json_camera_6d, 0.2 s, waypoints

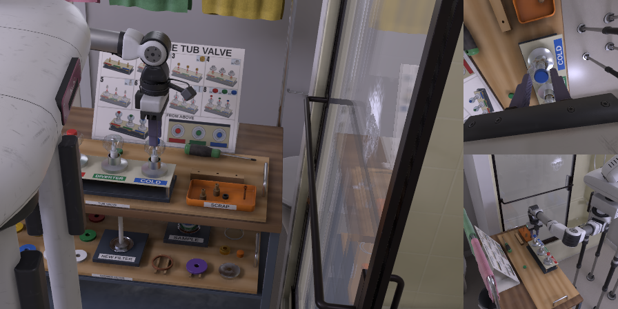R -185 -43 1385, -7 86 51, -9 51 -86, 33. Base. Camera 1700, 7 -85 -52
{"arm": {"position": [-0.185, -0.043, 1.385], "rotation": [0.994, 0.104, -0.039, -0.086, 0.506, -0.858], "gripper": 0.033}, "base": [0.000, 0.000, 0.000]}

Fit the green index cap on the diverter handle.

{"arm": {"position": [-0.186, -0.062, 1.376], "rotation": [0.994, 0.103, -0.039, -0.086, 0.506, -0.858], "gripper": 0.033}, "base": [0.000, 0.000, 0.000]}
